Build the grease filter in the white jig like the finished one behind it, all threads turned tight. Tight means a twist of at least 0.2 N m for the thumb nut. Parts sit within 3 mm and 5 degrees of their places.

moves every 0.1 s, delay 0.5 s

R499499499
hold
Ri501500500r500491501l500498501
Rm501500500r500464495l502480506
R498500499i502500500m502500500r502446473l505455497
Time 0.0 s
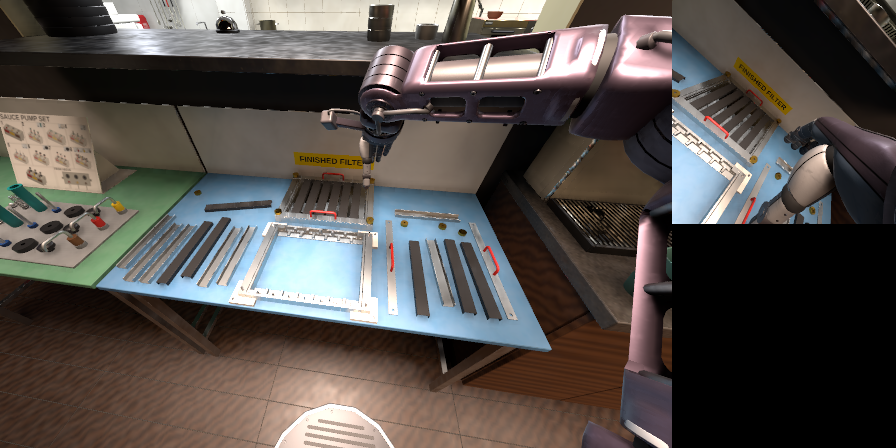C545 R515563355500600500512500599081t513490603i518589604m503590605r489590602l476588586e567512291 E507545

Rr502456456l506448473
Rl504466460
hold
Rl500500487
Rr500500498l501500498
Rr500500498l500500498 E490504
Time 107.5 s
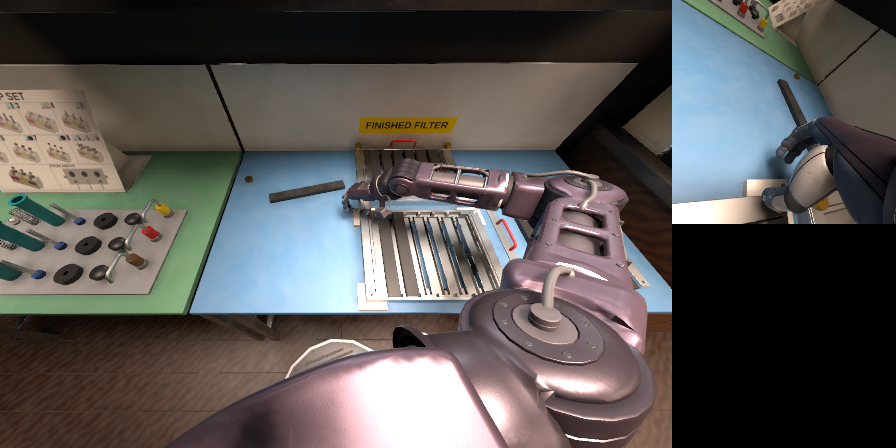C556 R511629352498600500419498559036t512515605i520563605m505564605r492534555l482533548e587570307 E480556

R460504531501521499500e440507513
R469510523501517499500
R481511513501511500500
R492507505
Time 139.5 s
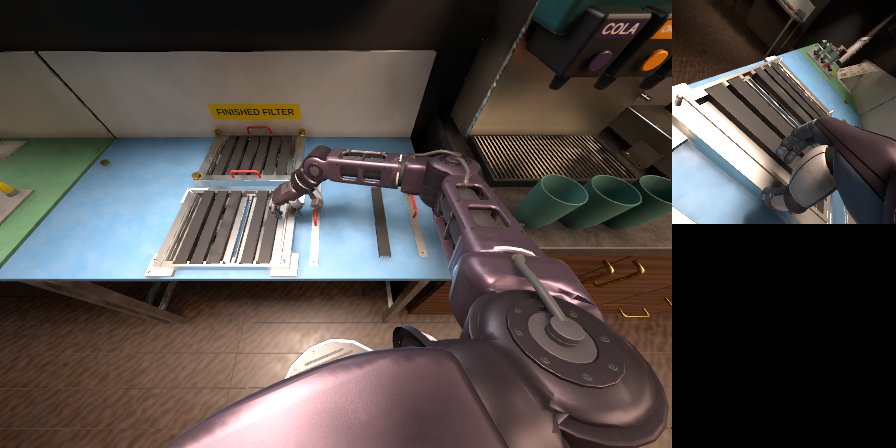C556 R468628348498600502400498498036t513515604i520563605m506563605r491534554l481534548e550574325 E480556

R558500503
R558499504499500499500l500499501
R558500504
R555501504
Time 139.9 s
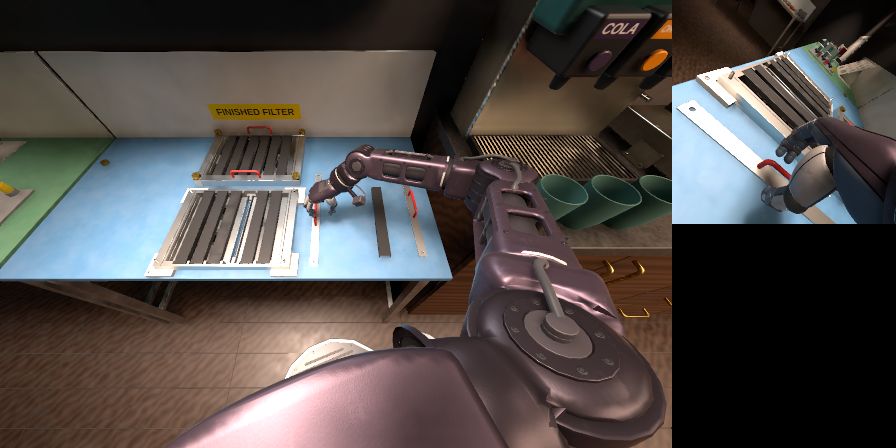C556 R492629349498600502400498498036t513515604i520563605m506563605r491534555l482533549e569572319 E480556

R545507503
R532512502
R516510501
hold
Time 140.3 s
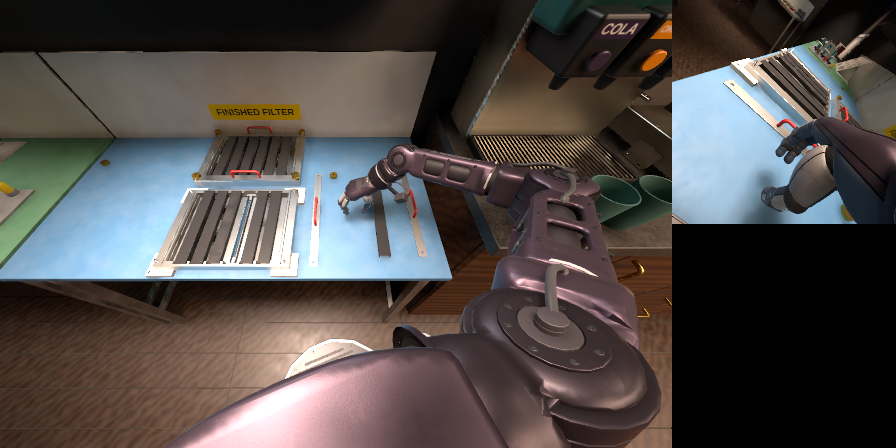C556 R516629351498600501400498499036t513515604i520563605m506563605r491534555l482533550e584569310 E480556

hold
R499500499
hold
R499504499t500498500i500503500m500502500
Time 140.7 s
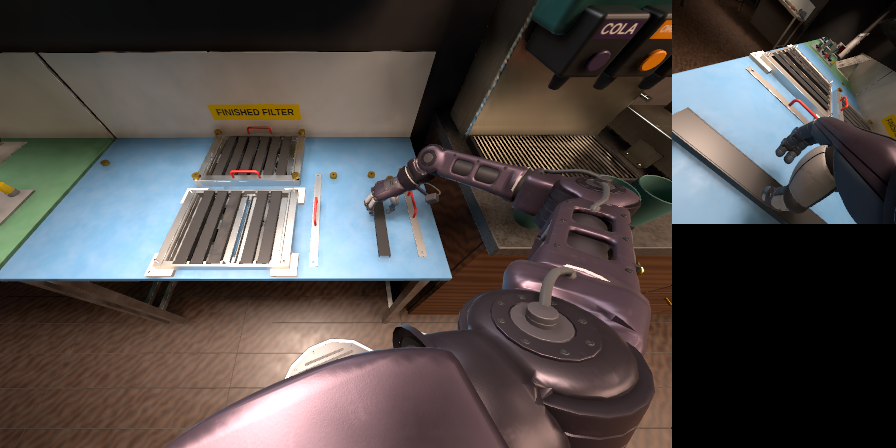C556 R532632353498600500400498499036t513515604i520563605m506563605r491534555l482532550e591568304 E480556

R498512500
R498517500i500502500e495505504
R499518499
R499512499
R499507499
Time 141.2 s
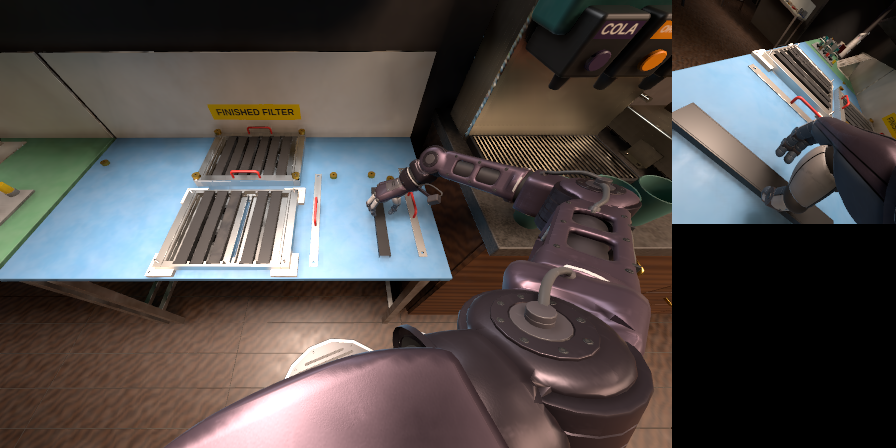C556 R533632353499600500400499499036t513515604i520563605m506563605r491534555l482532550e591568304 E480556

hold
hold
hold
Rt500505500i500495500m500495500
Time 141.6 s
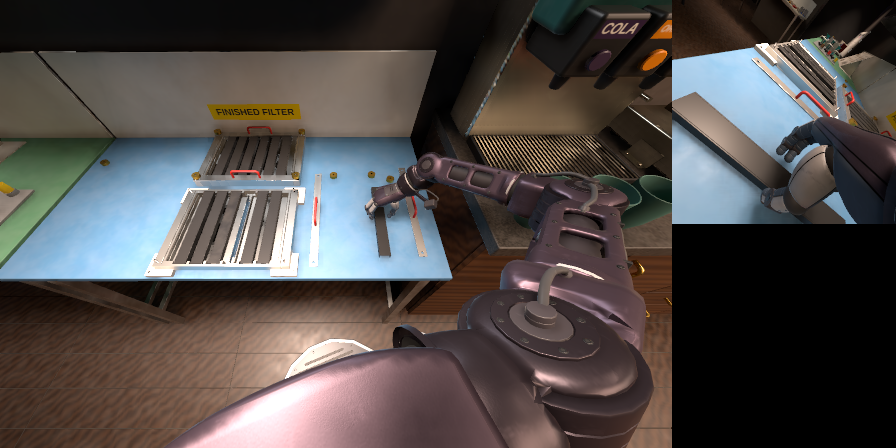C556 R533638353499600500400499499040t513513604i520565605m506565605r491534555l482532550e590570305 E480556

hold
Rt500505500i500495500
Rt500504500i500495500m500495500
Rt500499500i500495500
Rt500501500i500499500m499500500
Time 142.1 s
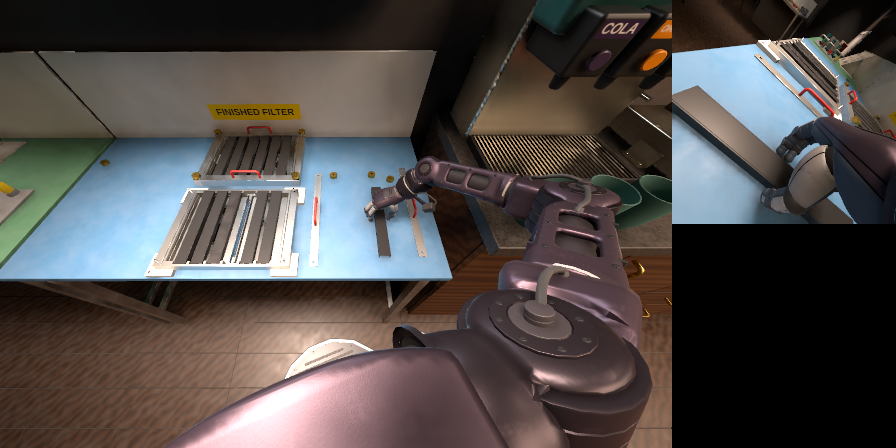C556 R533640353499600500400499499039t513513604i520565605m506565605r491534555l482532550e589570305 E480556

Rt500507498i499498499m500499499l500501499
Rt501514497i499497499m500497499r500500497l501500498
Rt501517496i499494498m500494498
Rt501514497m500493498l501500498
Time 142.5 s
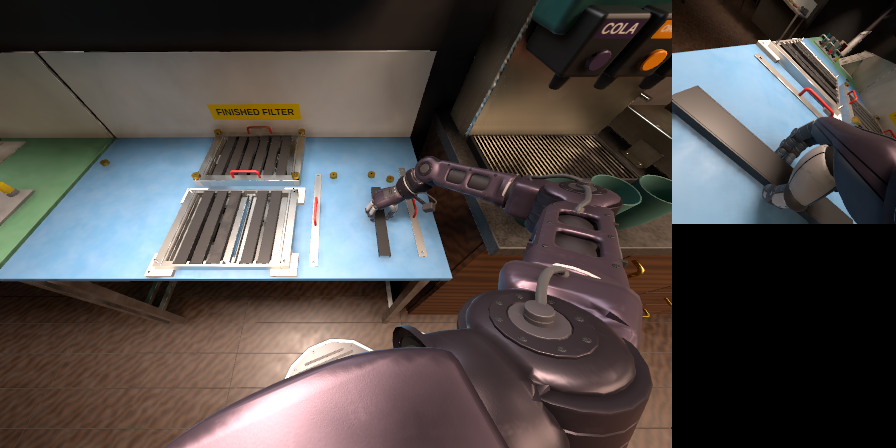C556 R533640353499600500400499499030t513518605i520560605m506560605r491534555l482532550e589570305 E480556

R499499499t501514497i499492498r500500498l501500498
Rm499492498r500500498
Rr500500498l500500498
Rr500500498l500500498
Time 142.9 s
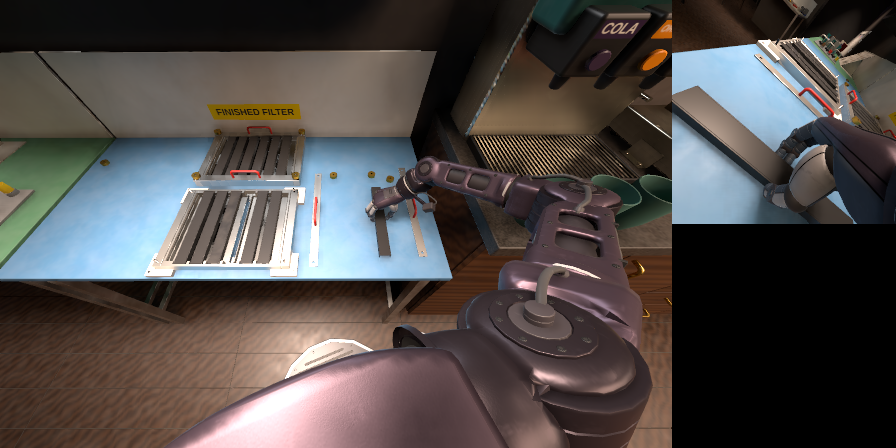C556 R533640353499600500400499499028t513519604i520560605m506560605r491534554l482533549e589570305 E480556

R499493499
R499483499m500493498r500500498l500501498
R496472499
R489463499499500500500
R474465498i500493499r500501499l500501499
R456479497
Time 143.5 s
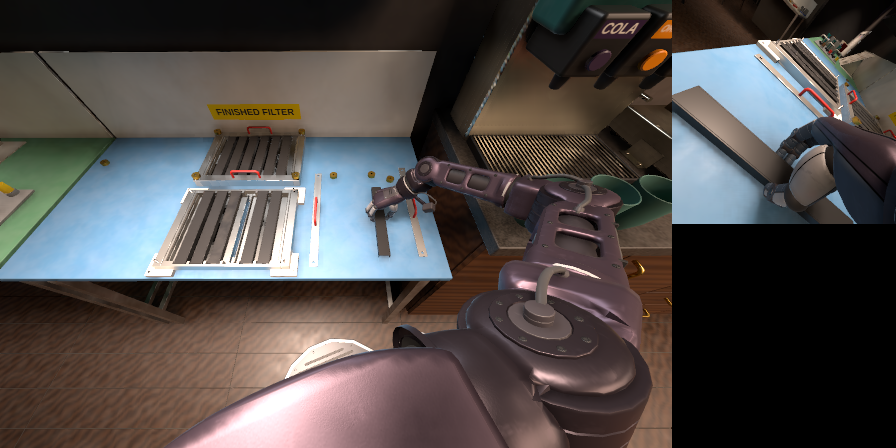C556 R533640353499600500400499499027t513519604i519559605m505559605r492533551l482533546e589570305 E480556

R444493495
R440499495e473506522
R440499495r500501499l500501499
R440498495
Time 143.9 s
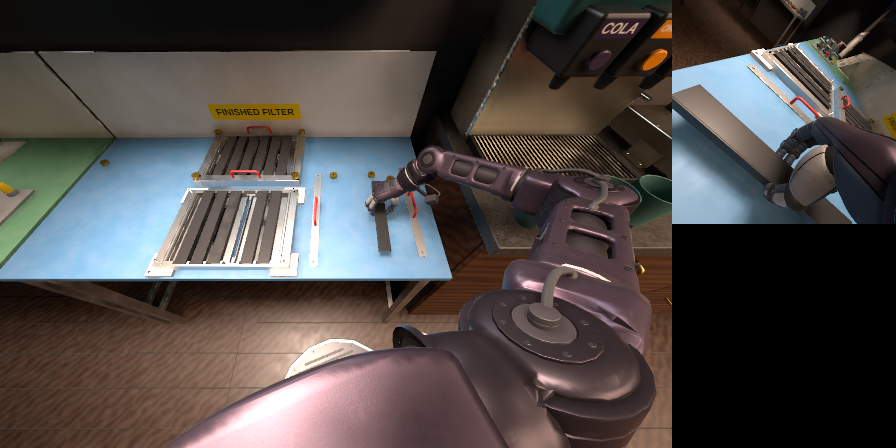C556 R531630353499600500400499499027t513519604i519559605m505559605r492533549l482534544e591567304 E480556

R439499495501500501500
R440499495
R440499495
R441499495e453503517
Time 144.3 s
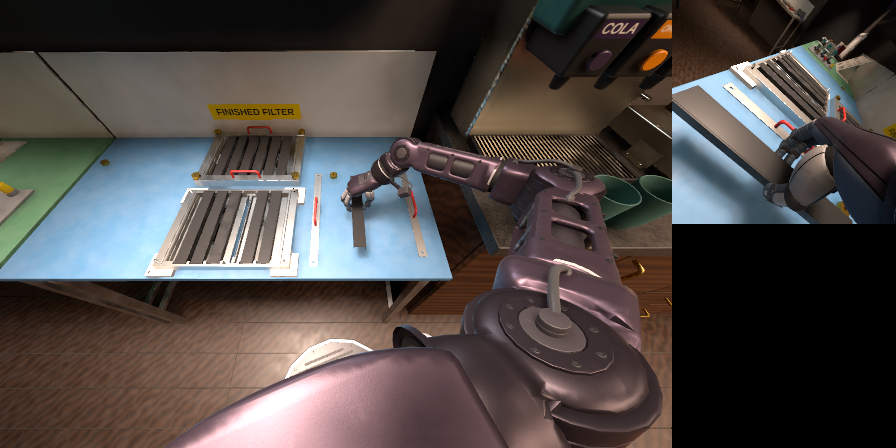C556 R511625351499600499400499499027t513519604i520559605m505559605r492534548l482534543e583568311 E480556

R441499494e452501514
R441498494e450502511
R440499494e447503507
R439498495e445502503
